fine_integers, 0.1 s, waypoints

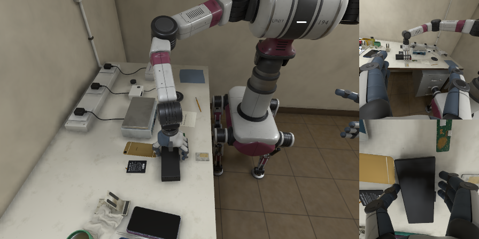R 552 -470 29, -6 -1 -100, -13 99 0, 83, tips 0 -51 145, 23 50 147, 0 50 147, -23 50 147. L 558 49 305, -22 -97 -9, -97 21 12, 126, tips 0 76 145, 23 -74 147, 0 -74 147, -23 -74 147. Camera 1028 -404 701, -70 -5 -71, -7 100 1
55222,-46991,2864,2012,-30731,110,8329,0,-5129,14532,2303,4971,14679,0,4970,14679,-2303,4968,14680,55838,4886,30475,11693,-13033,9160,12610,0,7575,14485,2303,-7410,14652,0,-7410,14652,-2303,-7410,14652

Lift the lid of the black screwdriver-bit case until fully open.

55207,-46958,2799,2044,-30763,78,5203,0,-4075,14533,2303,3471,14681,0,3469,14682,-2303,3490,14681,55832,4884,30474,11693,-13033,9160,12610,0,7575,14485,2303,-7410,14652,0,-7410,14652,-2303,-7410,14652
